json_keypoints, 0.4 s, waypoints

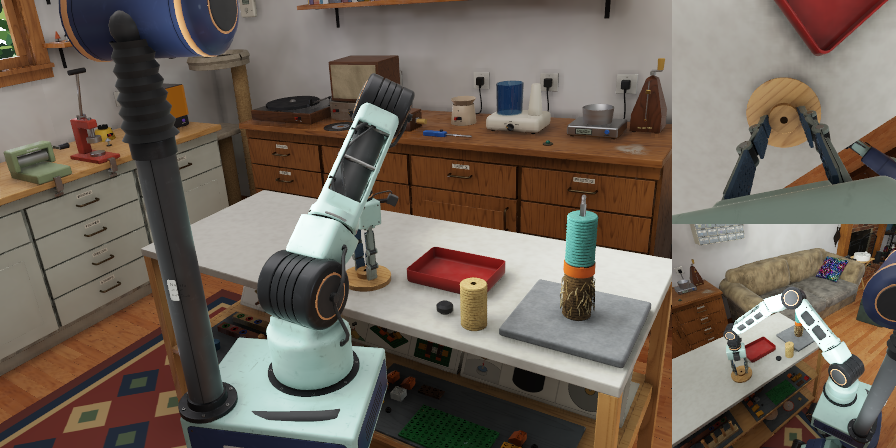R 578 45 36, 0 0 -100, -74 -67 0, 47. Base. Camera -746 -307 726, 88 28 -38, 26 -96 -9
{"arm": {"points": [578.9, 45.0, 156.4, 603.1, 67.4, 36.2, 553.5, 22.2, 36.5]}, "base": [0.0, 0.0, 0.000]}

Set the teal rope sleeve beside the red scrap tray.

{"arm": {"points": [577.9, 44.8, 158.9, 614.4, 77.9, 39.0, 542.1, 11.7, 38.8]}, "base": [-0.2, -0.3, 0.000]}
